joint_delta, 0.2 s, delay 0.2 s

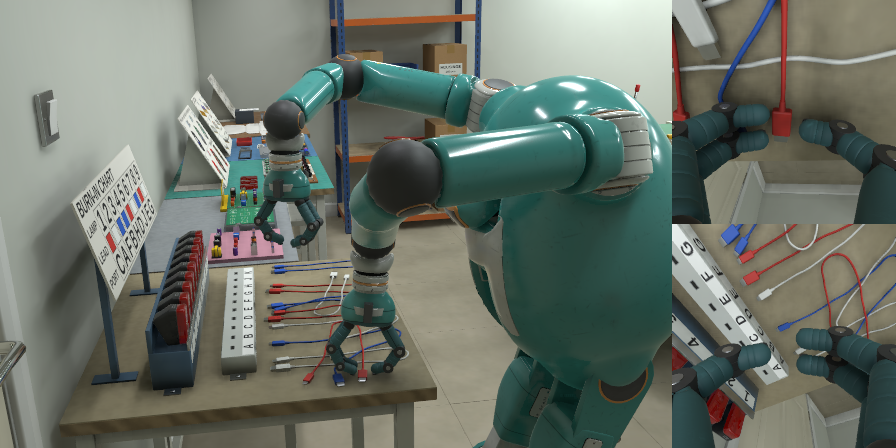R joints 104 52 -87 98 101 -78 -87, 473 -105 179, 2 2 -100, -89 45 -1, 19, tips 0 -19 130, 12 17 131, -12 17 131. L joints 96 41 -105 115 72 -67 89, 367 98 7, 11 11 -99, -98 19 -9, 22, tips 0 20 130, 12 -19 131, -12 -19 131. Torso joints 479. Base. Camera 521 1140 587, -11 -95 -29, -99 12 -4

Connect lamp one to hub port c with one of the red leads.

R500500500500500500500499t500500500i500500500m500500500 L491495497493491503501501t500501500i500500500m500500500 B500500500
